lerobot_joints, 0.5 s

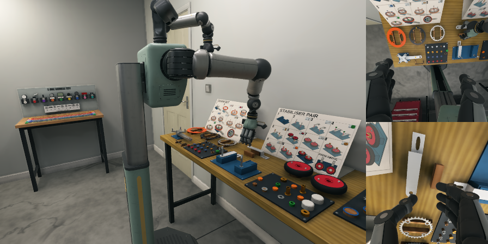R joints 87 10 -113 71 -66 9 -52, 567 -50 74, -6 5 -100, -91 -41 4, 37, tips 0 -28 144, 23 26 147, 0 27 147, -23 26 147. L joints -19 146 51 110 -82 54 -120, 431 226 528, 0 0 -100, 0 -100 0, 126, tips 0 76 145, 23 -74 147, 0 -74 147, -23 -74 147. Torso joints 871. Base. Camera -208 -980 495, 34 91 -24, 93 -36 -3
{"right_j1.pos": 86.7, "right_j2.pos": 10.2, "right_j3.pos": -113.1, "right_j4.pos": 70.8, "right_j5.pos": -65.6, "right_j6.pos": 8.6, "right_j7.pos": -51.9, "right_grip.pos": 30, "right_thumb_x.pos": 0.0, "right_thumb_y.pos": -28.4, "right_thumb_z.pos": 144.4, "right_index_x.pos": 23.0, "right_index_y.pos": 26.4, "right_index_z.pos": 146.6, "right_middle_x.pos": 0.0, "right_middle_y.pos": 26.6, "right_middle_z.pos": 146.7, "right_ring_x.pos": -23.0, "right_ring_y.pos": 26.2, "right_ring_z.pos": 146.6, "left_j1.pos": -19.3, "left_j2.pos": 146.3, "left_j3.pos": 51.2, "left_j4.pos": 110.2, "left_j5.pos": -81.9, "left_j6.pos": 53.7, "left_j7.pos": -120.0, "left_grip.pos": 100, "left_thumb_x.pos": 0.0, "left_thumb_y.pos": 75.7, "left_thumb_z.pos": 144.9, "left_index_x.pos": 23.0, "left_index_y.pos": -74.1, "left_index_z.pos": 146.5, "left_middle_x.pos": 0.0, "left_middle_y.pos": -74.1, "left_middle_z.pos": 146.5, "left_ring_x.pos": -23.0, "left_ring_y.pos": -74.1, "left_ring_z.pos": 146.5, "t1.pos": 870.8, "forward.pos": 0.0, "left.pos": 0.0, "turn_left.pos": 0.0}

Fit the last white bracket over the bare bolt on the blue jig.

{"right_j1.pos": 83.5, "right_j2.pos": 4.8, "right_j3.pos": -112.4, "right_j4.pos": 56.8, "right_j5.pos": -66.0, "right_j6.pos": 9.9, "right_j7.pos": -44.9, "right_grip.pos": 30, "right_thumb_x.pos": 0.0, "right_thumb_y.pos": -28.3, "right_thumb_z.pos": 144.4, "right_index_x.pos": 23.0, "right_index_y.pos": 27.0, "right_index_z.pos": 146.6, "right_middle_x.pos": 0.0, "right_middle_y.pos": 26.2, "right_middle_z.pos": 146.6, "right_ring_x.pos": -23.0, "right_ring_y.pos": 26.0, "right_ring_z.pos": 146.6, "left_j1.pos": -19.2, "left_j2.pos": 146.2, "left_j3.pos": 51.2, "left_j4.pos": 110.3, "left_j5.pos": -81.9, "left_j6.pos": 53.7, "left_j7.pos": -119.9, "left_grip.pos": 100, "left_thumb_x.pos": 0.0, "left_thumb_y.pos": 75.7, "left_thumb_z.pos": 144.9, "left_index_x.pos": 23.0, "left_index_y.pos": -74.1, "left_index_z.pos": 146.5, "left_middle_x.pos": 0.0, "left_middle_y.pos": -74.1, "left_middle_z.pos": 146.5, "left_ring_x.pos": -23.0, "left_ring_y.pos": -74.1, "left_ring_z.pos": 146.5, "t1.pos": 870.9, "forward.pos": 0.1, "left.pos": 0.1, "turn_left.pos": 0.0}
